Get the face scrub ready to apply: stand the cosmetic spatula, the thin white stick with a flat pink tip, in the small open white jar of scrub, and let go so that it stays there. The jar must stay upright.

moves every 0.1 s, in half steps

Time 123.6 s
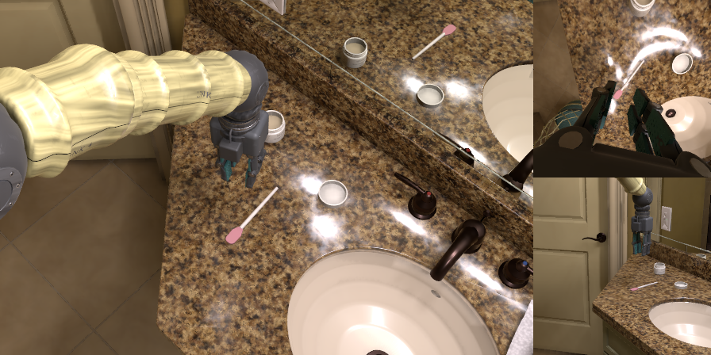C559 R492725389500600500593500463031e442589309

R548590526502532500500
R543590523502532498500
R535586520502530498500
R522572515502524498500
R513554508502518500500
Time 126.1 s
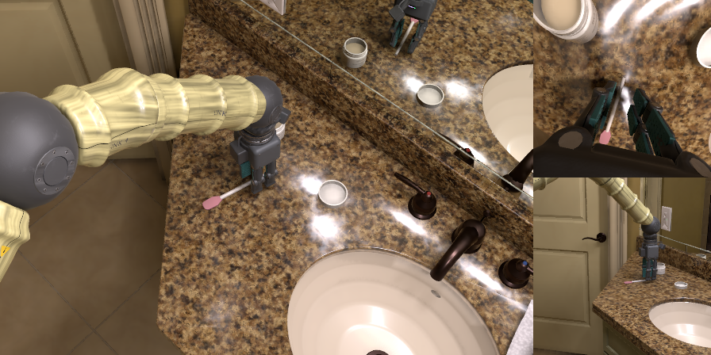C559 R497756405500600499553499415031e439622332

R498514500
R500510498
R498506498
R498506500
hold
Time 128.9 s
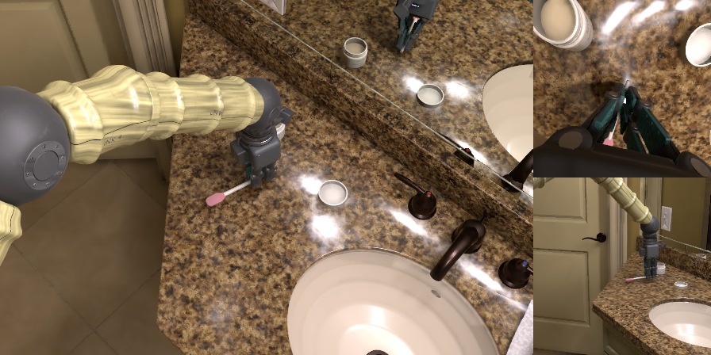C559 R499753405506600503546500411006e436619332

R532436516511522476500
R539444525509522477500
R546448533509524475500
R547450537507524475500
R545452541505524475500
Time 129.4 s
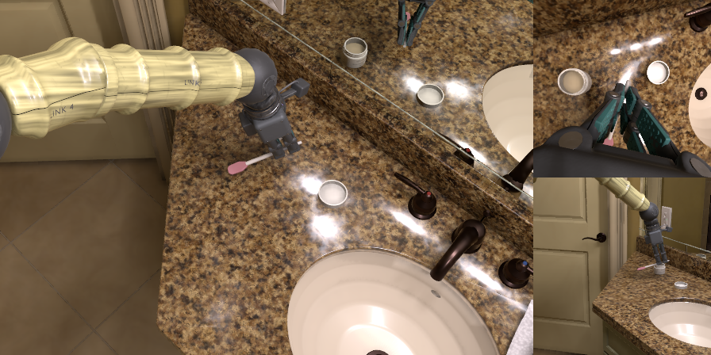C559 R511737412529595507525500403006e423617336

R544458543505522475500
R537470538505518477500
R528478529504516481500
R512486517501508488500
hold
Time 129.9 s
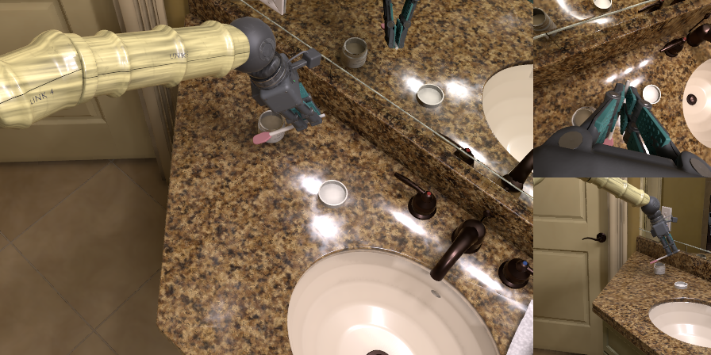C559 R520729421546589504509500400006e414627343

hold
R500500498
R500500500500502498500
R502496504502506496500
R507488509501508490500
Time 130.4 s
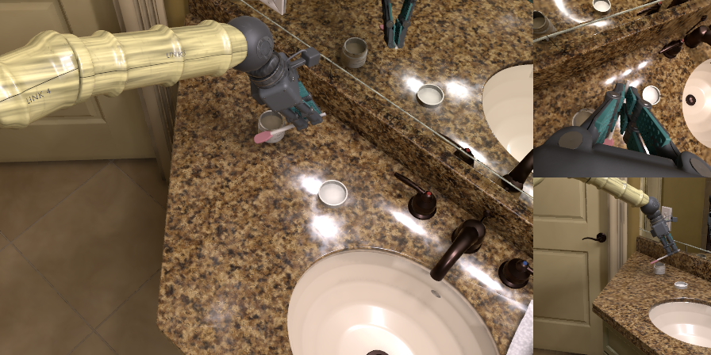C559 R520729421548588503507500400006e413629344

R514480516500514484500
R517478524502518480500
R518480528501520476500
R514482529499522474500
R505486524497522476500
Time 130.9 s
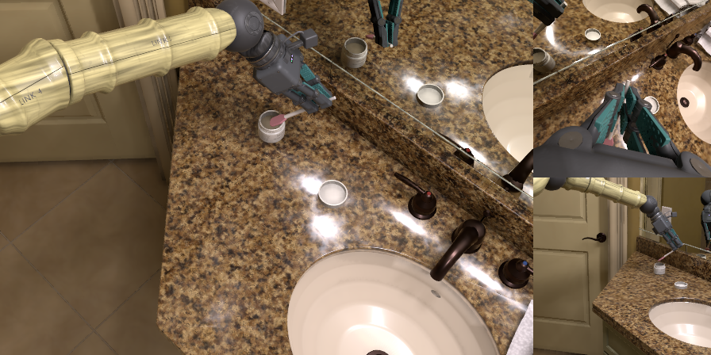C559 R525724428563577494490500401006e408644349

R498494518497520478500
R491500511498514480500
R486504504498510486500
R488500499499506492500
R496498498
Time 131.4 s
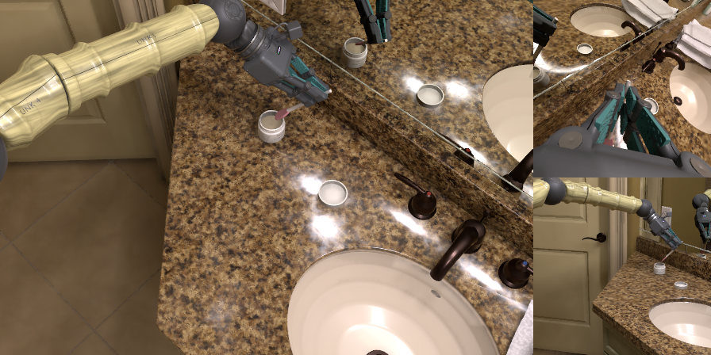C559 R523724431572567483477500403006e405657351

hold
hold
R492514501
R482528502500500502500
R478536503
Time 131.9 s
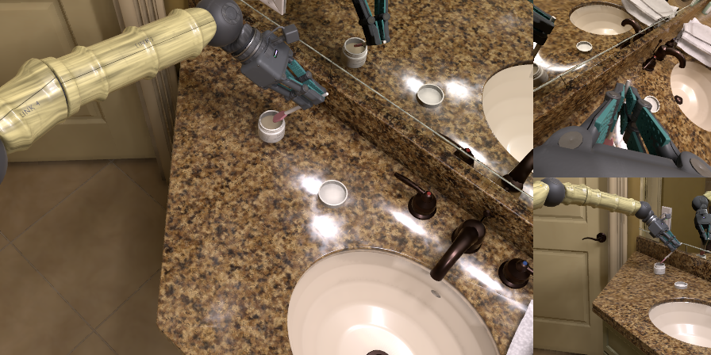C559 R522727431572567483477500403006e404659351

R478538503
R478536503
R482528504
R486518502
R490514501
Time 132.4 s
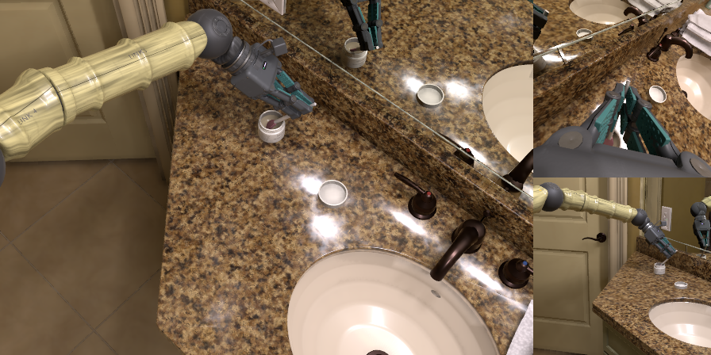C559 R517736432572567483477500403006e402664352

R492512501
R494508499
R496504498
hold
hold
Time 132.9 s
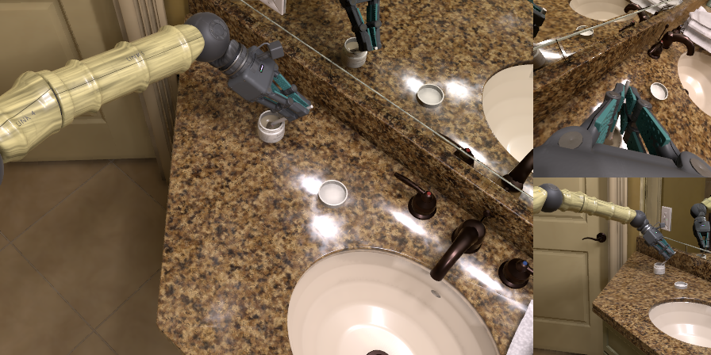C559 R516737432572567483477501403006e401665352

R500500500
hold
hold
hold
R498498500500500500500
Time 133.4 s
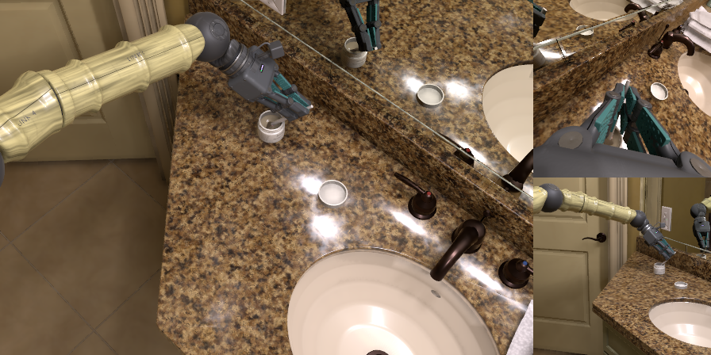C559 R516738432572567483477500403006e401665352

hold
hold
R500498498
R500498498500500500530
hold
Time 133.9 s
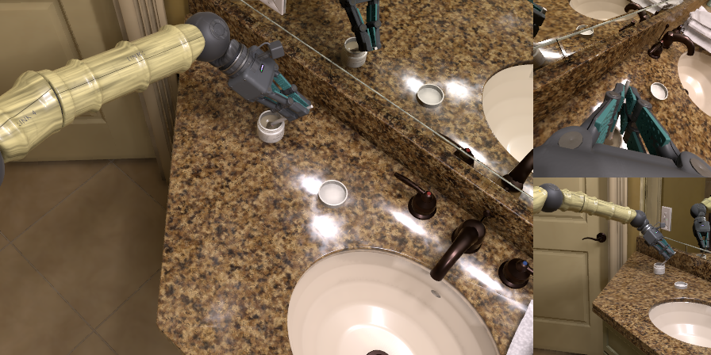C559 R516738432572568483477500403010e401665352

hold
hold
R494494501500500500509
R480480504500500498500
R466462506500500498536
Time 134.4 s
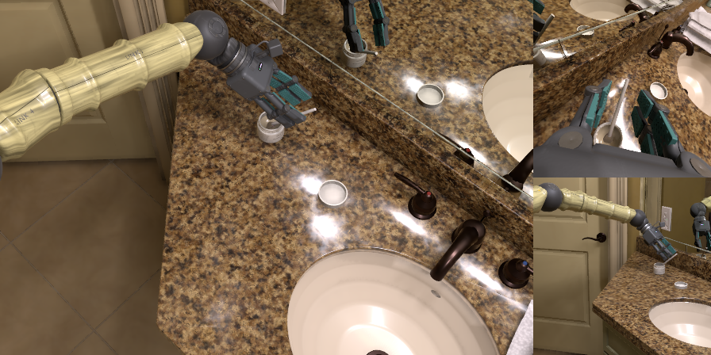C559 R514736433572567483477500403045e400664352

R457438507
R453418510500500500540
R461412507500500500528
R470416506500500500515
R480430504
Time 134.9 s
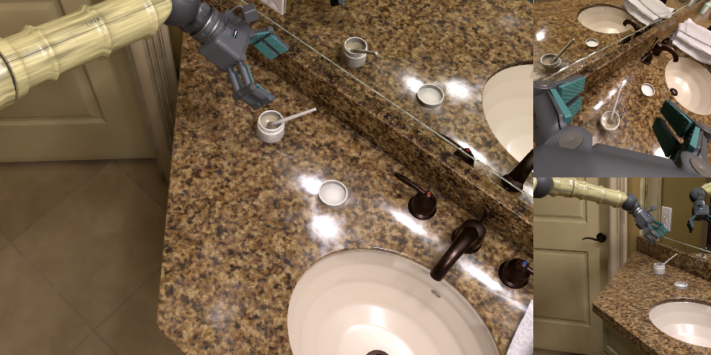C559 R504718435572567484478500403111e390650352

R488450503
R496476500
hold
hold
hold
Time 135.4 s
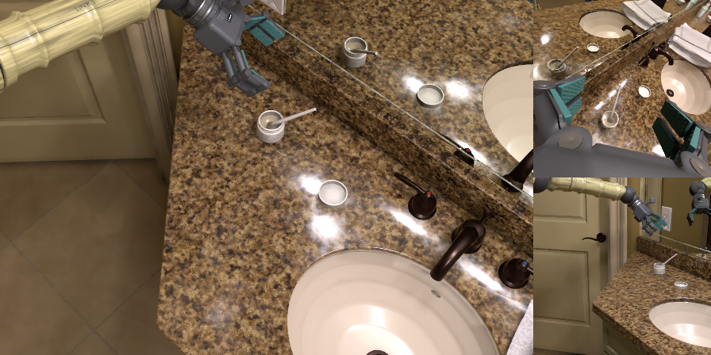C559 R502709435572567484478500403112e389646351

R498496498
hold
hold
hold
R500500500
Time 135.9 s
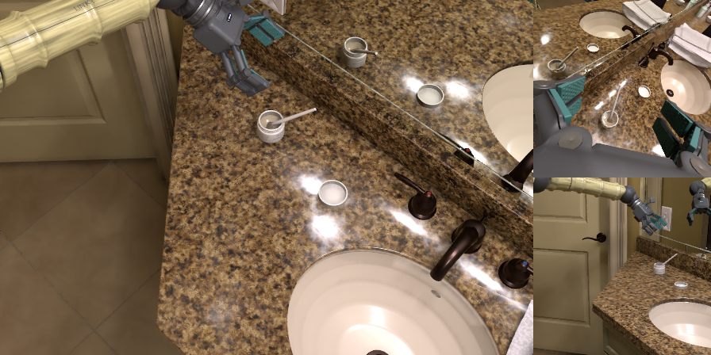C559 R502709435572567484478500403112e388646351

hold
hold
hold
hold
hold
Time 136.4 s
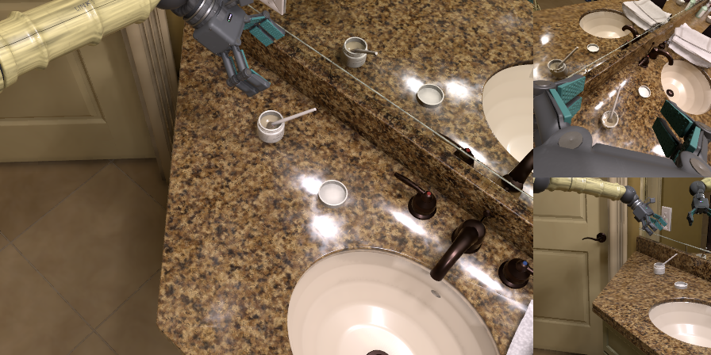C559 R502709435572567483478500403112e389646351

hold
hold
hold
hold
hold
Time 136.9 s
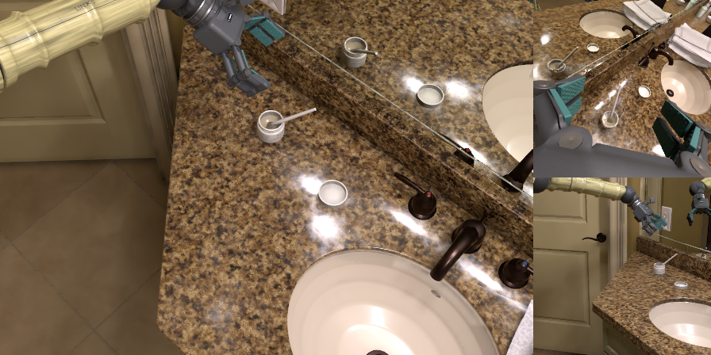C559 R502709435572567483478500403112e389646351

done
